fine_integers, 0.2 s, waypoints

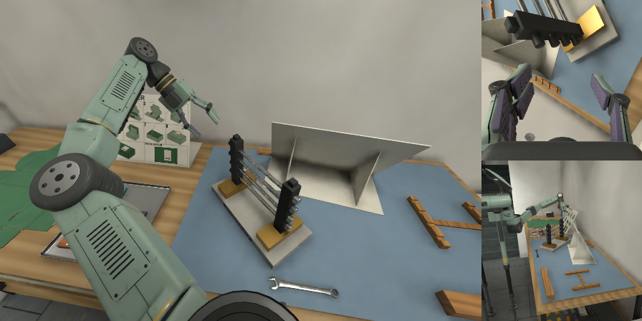R 754 133 259, -9 -63 -77, -7 78 -62, 76. Base. Camera 240 3 562, 75 3 -66, 3 -100 0
75427,13291,25932,525,-28624,10091,7578,0,0,0

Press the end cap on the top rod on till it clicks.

74421,13457,26732,-1259,-29449,10960,7579,-3,-2,1
